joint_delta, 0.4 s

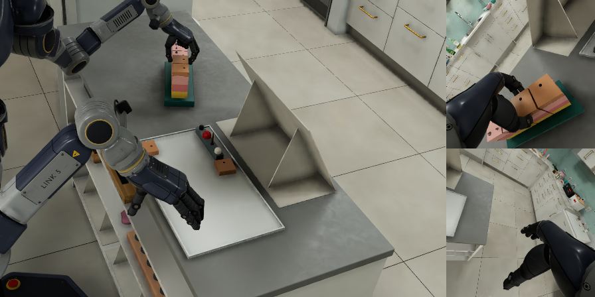R joints 71 90 -47 96 80 -98 20, 468 -363 361, 0 0 -100, 100 0 0, 96, tips 15 -12 123, 21 106 124, 4 106 125, -13 107 122, -28 104 102. L joints 77 54 -37 71 53 -83 -32, 455 586 128, 0 1 -100, -100 -5 -1, 51, tips 16 -14 124, 24 -80 125, 6 -80 126, -10 -43 56, -22 -42 51. Torso joints 612. Base. Camera 505 -1142 1151, 6 78 -63, 100 0 9

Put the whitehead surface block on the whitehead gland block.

L499503502503501496504515t500508500i500493500m500492500r500501503l500501503 B500500500
